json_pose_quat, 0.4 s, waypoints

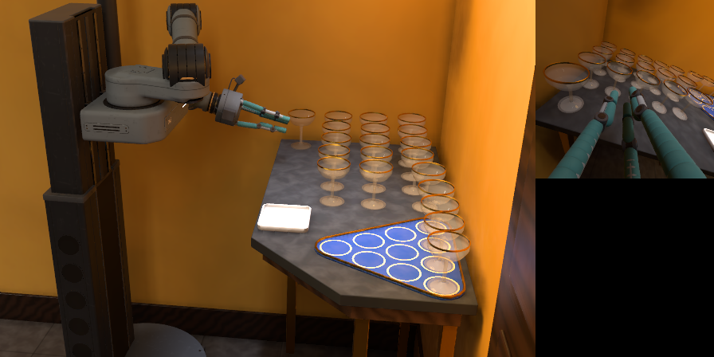R 398 318 122, 96 10 -27, 28 -47 84, 25. Base. Camera 672 -1604 801, -15 90 -40, 99 17 1
{"arm": {"position": [0.398, 0.318, 0.122], "rotation": [0.277, 0.666, 0.435, 0.539], "gripper": 0.025}, "base": [0.000, 0.000, 0.000]}

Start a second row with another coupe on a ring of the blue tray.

{"arm": {"position": [0.354, 0.421, 0.075], "rotation": [0.220, 0.623, 0.498, 0.561]}}
